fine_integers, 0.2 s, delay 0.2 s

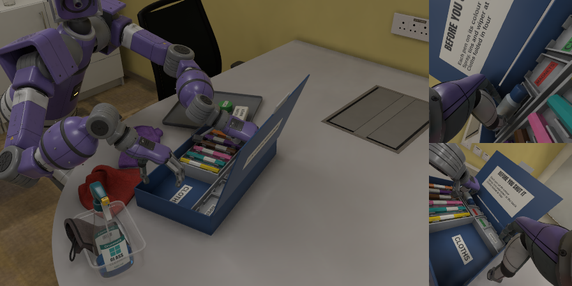R 522 -346 133, 8 1 -100, 96 26 8, 72, tips 15 3 124, 21 90 126, 4 91 125, -13 91 121. L 696 -47 53, 29 42 -86, -95 20 -23, 15, tips 13 -26 124, 16 -68 124, 6 -45 63, -10 -43 56. Base. Camera 966 -1147 847, -28 78 -56, 95 32 -4
52200,-34627,13303,18766,24497,932,7207,1515,332,12439,2142,9002,12580,412,9077,12536,-1273,9126,12146,69609,-4713,5328,-17067,19861,1775,1519,1298,-2595,12360,1561,-6756,12449,648,-4471,6298,-998,-4333,5561,0,0,0

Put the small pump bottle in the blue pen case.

52265,-34631,13275,18770,24502,926,7193,1519,317,12437,2137,8966,12578,416,9043,12538,-1266,9091,12144,69640,-4883,4996,-17066,19861,1772,52,1733,-3853,12116,1673,-5507,12134,650,-4473,6289,-997,-4341,5563,16,-9,-3
